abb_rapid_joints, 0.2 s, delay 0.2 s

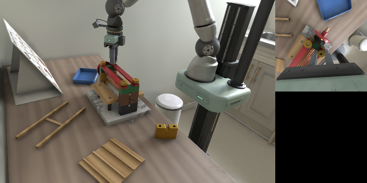R joints 43 21 33 109 -14 54 -137, 488 -128 168, 0 0 -100, -73 -69 0, 23. Torso joints 499. Base. Camera 851 637 506, -48 -72 -50, -86 51 8
MoveAbsJ [43.1,21.0,33.0,108.7,-14.0,54.1,-137.0], vmax, fine, tool0;
g_MoveTo 23.0;
Set_torso [498.5];
Set_base [0.0,0.0,0.0];

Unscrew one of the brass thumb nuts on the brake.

MoveAbsJ [43.9,21.1,33.7,108.7,-14.3,54.1,-140.8], vmax, fine, tool0;
g_MoveTo 36.0;
Set_base [0.0,0.2,0.0];
